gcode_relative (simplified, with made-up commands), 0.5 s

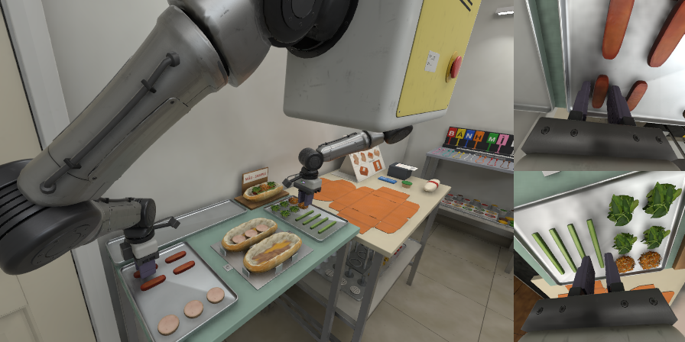R 294 -258 75, 0 0 -100, 100 -3 0, 20. L 380 329 20, 0 0 -100, -100 0 0, 30. Camera -201 462 514, 69 -63 -35, -66 -75 4

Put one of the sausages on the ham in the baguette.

T2 G91 G1 X-0.1 Y0.2 Z-2.1 A0.0 B0.0 C0.0 S26.6
